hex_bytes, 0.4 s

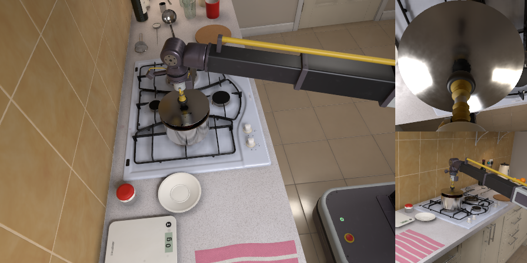R -115 701 687, 0 100 0, -7 0 100, 0. Camera 1810, -7 79 61, 100 9 0

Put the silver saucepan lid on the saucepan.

8017FF8F5800800800FFF
